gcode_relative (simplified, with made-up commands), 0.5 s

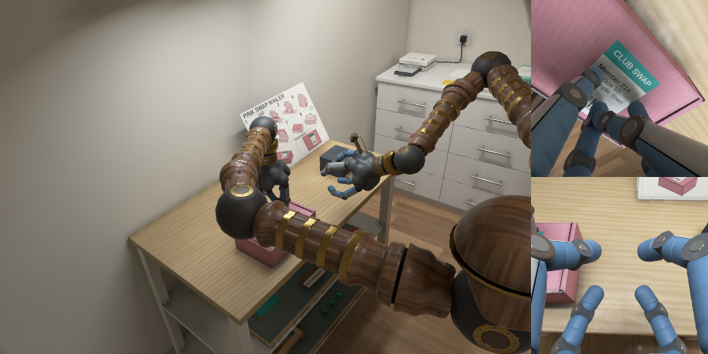R 662 -212 964, 87 3 -50, -33 -71 -62, 60, tips 0 -40 178, 40 0 179, 0 40 178, -40 0 179. L 763 -19 909, -5 0 -100, 100 3 -5, 0, tips 0 -27 161, 33 -5 190, -1 -36 190, -32 -3 189. Base. Camera 57 703 1683, 60 -59 -54, -74 -67 -10

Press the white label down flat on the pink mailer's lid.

T1 G91 G1 X-0.6 Y0.1 Z0.4 A0.0 B0.0 C0.0 S60.1
T2 G91 G1 X-3.0 Y-0.4 Z-7.8
T2 M100 (thumb) 0.0 -1.2 -1.4
T2 M100 (middle) 0.0 -2.7 0.6
